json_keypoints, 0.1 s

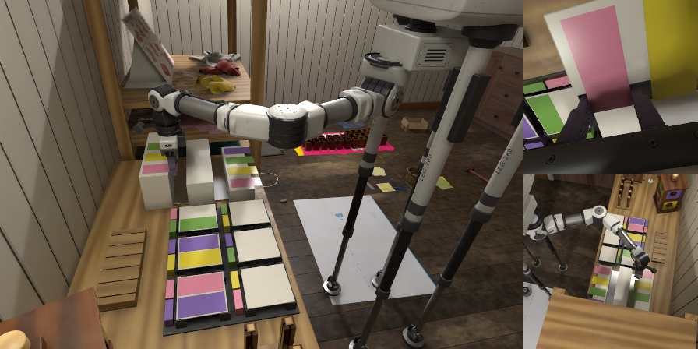R 851 -59 131, 0 0 -100, 1 -100 0, 50. Base. Camera 753 798 659, -18 -82 -55, -98 19 4
{"arm": {"points": [851.2, -58.1, 251.5, 850.6, -23.7, 131.3, 851.3, -93.6, 131.6]}, "base": [0.0, 0.0, 0.000]}

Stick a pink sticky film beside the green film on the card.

{"arm": {"points": [850.5, -58.1, 256.5, 850.6, -26.2, 136.4, 851.3, -91.0, 136.6]}, "base": [0.1, 0.0, 0.000]}
